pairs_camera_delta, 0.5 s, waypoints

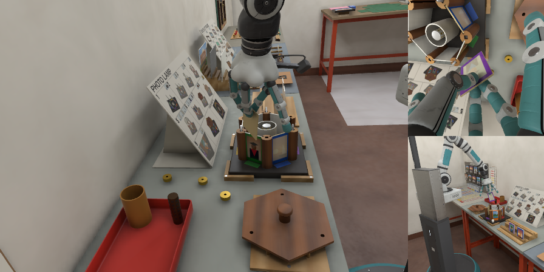R 110 -64 679, 4 73 68, -90 32 -29, 0, tips 0 -7 146, 96 -31 142, 5 6 149, -6 7 147, -92 -30 144. Base. Camera 502, -12 -87 -48

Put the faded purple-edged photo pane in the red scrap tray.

position x=-96 y=+65 z=-58 rotation rx=+10.6 ry=-20.9 rz=-16.8 grip=-1 thumb thumb_x=+0 thumb_y=+13 thumb_z=-8 index index_x=-7 index_y=+2 index_z=+3 middle middle_x=-11 middle_y=-15 middle_z=-11 ring ring_x=+8 ring_y=-10 ring_z=-8 little little_x=+3 little_y=+1 little_z=+1 | base forward=+0 left=+0 turn_left=+0.0
